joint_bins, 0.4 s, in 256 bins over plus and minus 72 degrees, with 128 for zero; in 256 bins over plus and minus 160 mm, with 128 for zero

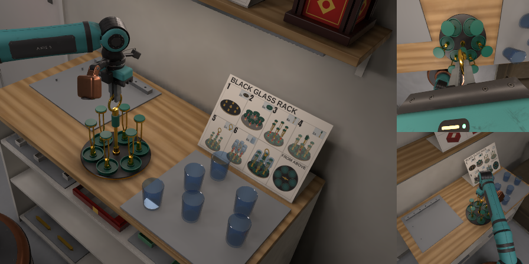R joints 45 1 85 0 93 141, 488 -434 263, 0 -1 -100, -11 -99 0, 7. Base. Camera -449 -1083 1064, 73 27 -63, 43 -90 11

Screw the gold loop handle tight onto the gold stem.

128 128 128 129 128 149 0 128 128 128
